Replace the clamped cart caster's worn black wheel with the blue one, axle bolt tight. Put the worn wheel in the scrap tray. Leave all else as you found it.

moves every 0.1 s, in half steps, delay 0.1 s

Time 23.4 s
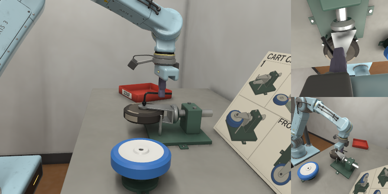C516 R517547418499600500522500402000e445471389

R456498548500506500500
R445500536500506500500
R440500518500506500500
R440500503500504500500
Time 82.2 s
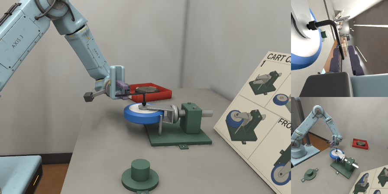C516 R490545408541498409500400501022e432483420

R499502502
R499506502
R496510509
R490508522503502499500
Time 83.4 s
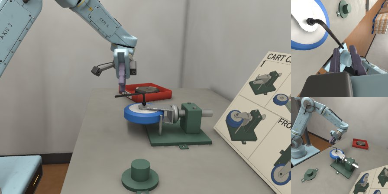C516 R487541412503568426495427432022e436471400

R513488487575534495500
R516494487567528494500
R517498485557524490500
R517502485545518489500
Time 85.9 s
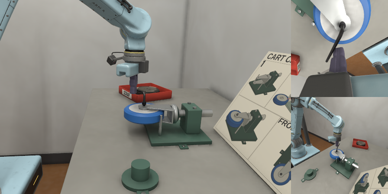C516 R500547425500600500463500407000e440467384

R587502471
R561500430
R528500408
R484498405
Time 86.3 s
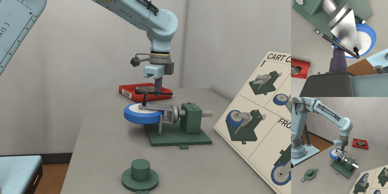C516 R516547416499600500463500407000e447469380

R448500420
R416498453
R403500493
R412500538
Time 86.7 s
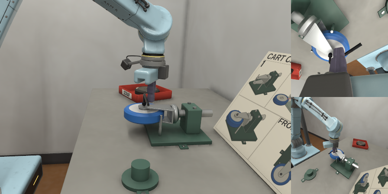C516 R503547403500600500463500407000e434461373

R435500569
R475500592
R513500595
R562502577
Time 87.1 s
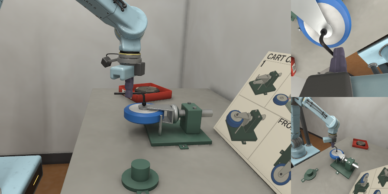C516 R492547415500600500463500407000e430461376

R593502548
R599502503
R585502466
R555500428
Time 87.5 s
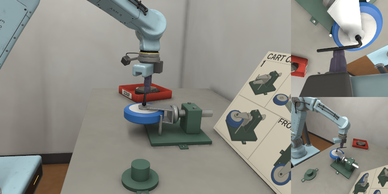C516 R509547426499600500463500407000e444469384

R525500408
R478500406
R441500420
R412498458
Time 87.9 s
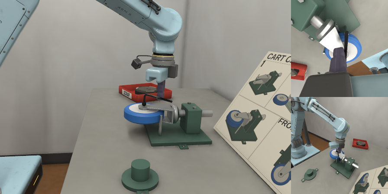C516 R514548408500600500463500407000e445467377

R404500496
R413500543
R437500573
R478500594
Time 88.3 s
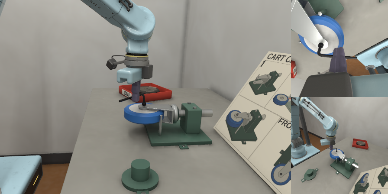C516 R494547409500600500463500407000e430460374

R521500595
R566502570
R594502539
R599502496
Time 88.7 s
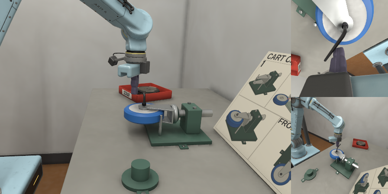C516 R498547425500600500463500407000e437465382

R580502462
R552500426e525504466
R519502407
R474498406
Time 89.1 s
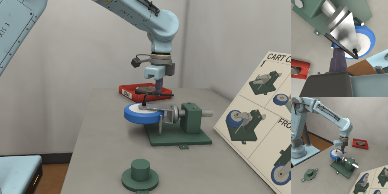C516 R515548418499600500463500407000e448470381

R436498426
R410498462
R403500501
R418502547
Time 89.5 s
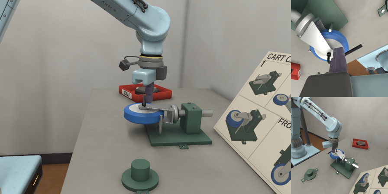C516 R504548403500600501463500407000e437463372

R442500577
R485500595
R524500593
R569502570
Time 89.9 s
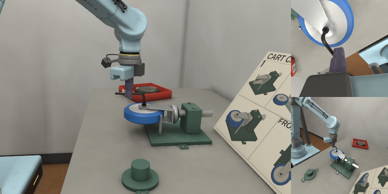C516 R492548417500600500463500407000e432461376

R595502534
R599502492
R585502458
R557502418
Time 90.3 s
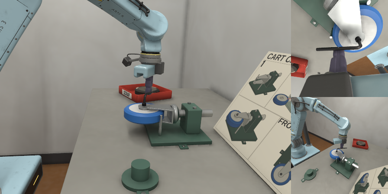C516 R509548425499600500463500407000e446469383

R525502394
R477500394
R438500409
R415498448
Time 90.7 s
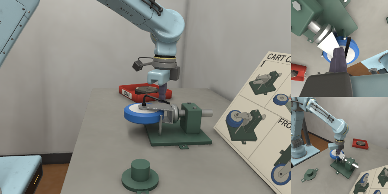C516 R515548405500600500463500407000e446467375

R411500482
R422500506
R443500517
R461500522
